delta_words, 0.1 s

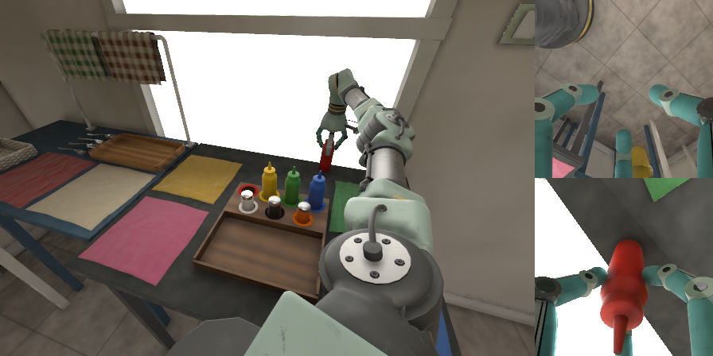R 236 428 733, 2 100 9, -98 4 -22, 41, tips 0 -27 146, 25 14 146, -25 15 146. L -497 331 -107, 0 100 0, -57 0 -82, 58, tips 0 37 146, 32 -19 147, -32 -19 147. Base. Head -55 38. Camera 529, 0 62 79, 100 0 0

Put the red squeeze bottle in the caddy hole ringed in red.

R left 1 up 3 near 1 close 15t500510496i487492494m513492495 L right 0 close 1t500500500i500500500m500500500 B500500500
